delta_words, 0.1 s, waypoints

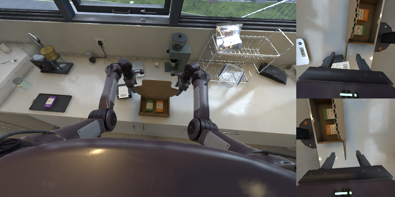R 208 657 442, -17 99 0, 7 1 100, 67. L -97 657 466, 17 99 -2, -7 -1 -100, 67. Base. Camera 839, 0 87 49, 100 0 0

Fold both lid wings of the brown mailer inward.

R away 1 tipaway 0 close 40 L right 0 close 40 B500500500
